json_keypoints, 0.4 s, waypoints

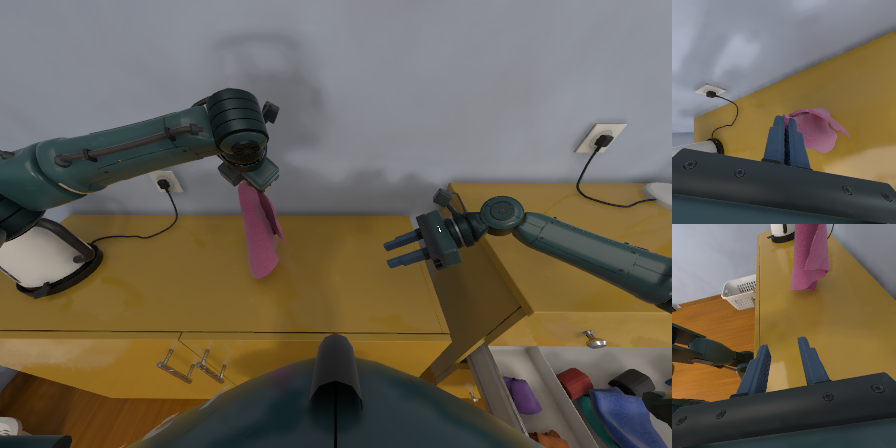R 421 -121 421, 1 85 -52, 100 0 1, 35. L 526 184 543, 59 30 -75, -35 -74 -58, 3. Base. Head 0 43. Camera 112 0 798, 73 0 -68, 0 -100 0
{"right": {"points": [419.3, -223.2, 483.8, 393.0, -120.9, 420.6, 448.3, -121.1, 421.3]}, "left": {"points": [454.9, 147.6, 632.9, 522.3, 175.6, 536.9, 530.2, 192.3, 550.0]}, "base": [0.0, 0.0, 0.000], "head": [-0.001, 0.752]}

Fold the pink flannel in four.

{"right": {"points": [419.6, -224.7, 493.1, 393.3, -118.5, 436.5, 448.6, -118.9, 437.2]}, "left": {"points": [433.3, 151.5, 663.9, 509.5, 169.9, 572.5, 513.1, 188.8, 581.8]}, "base": [0.1, 0.1, 0.000], "head": [0.000, 0.752]}
